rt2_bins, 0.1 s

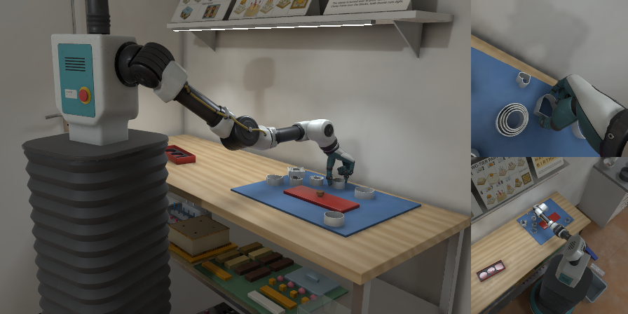R 587 -548 31, 0 0 -100, 86 -51 0, 35, tips 15 12 125, 14 81 126, 7 44 74, -10 40 66, -21 39 60. Base. Camera -915 -1019 500, 83 50 -25, 52 -85 1

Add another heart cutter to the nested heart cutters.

0 128 128 128 128 128 128 174 128 128 128 129 128 128 128 128 128 128 128 128 128 128 128 128 128 128
